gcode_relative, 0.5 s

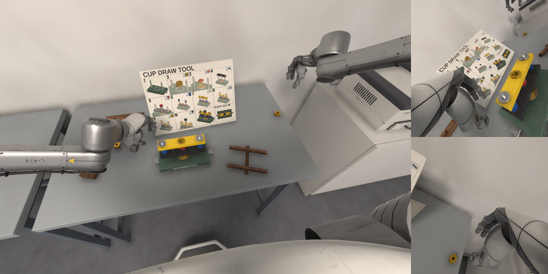R 706 -523 1076, 2 0 -100, 98 -22 2, 44, tips 14 21 134, 26 81 136, 7 81 135, -11 44 71. L 580 122 1004, 17 -5 -98, -84 51 -17, 44, tips 14 -21 134, 26 -81 135, 7 -80 135, -11 -44 71. Base. Camera 128 -17 1554, 59 -12 -80, -20 -98 0

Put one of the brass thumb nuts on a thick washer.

T1 G91 G1 X5.2 Y-4.7 Z-111.6 A0.7 B0.8 C-1.3 S43.5
T2 G91 G1 X51.4 Y101.0 Z-42.2 A-0.2 B-1.4 C9.4 S43.4
